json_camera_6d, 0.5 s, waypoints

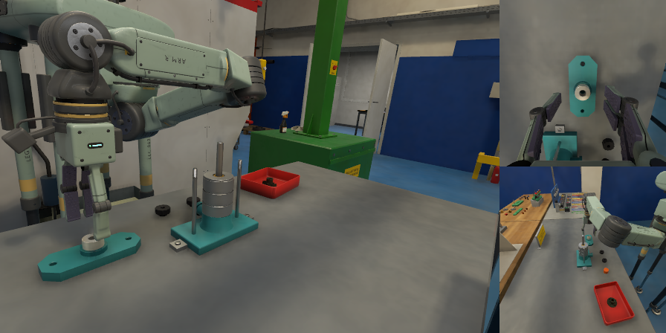R -241 78 419, -8 96 27, -73 -24 64, 72. Base. Camera 273, 7 -96 -27
{"arm": {"position": [-0.241, 0.078, 0.419], "rotation": [-0.680, 0.146, -0.718, -0.729, -0.237, 0.642], "gripper": 0.072}, "base": [0.000, 0.000, 0.000]}

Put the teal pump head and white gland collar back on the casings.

{"arm": {"position": [-0.244, 0.126, 0.432], "rotation": [-0.679, 0.150, -0.719, -0.731, -0.232, 0.642], "gripper": 0.072}, "base": [0.000, 0.000, 0.000]}
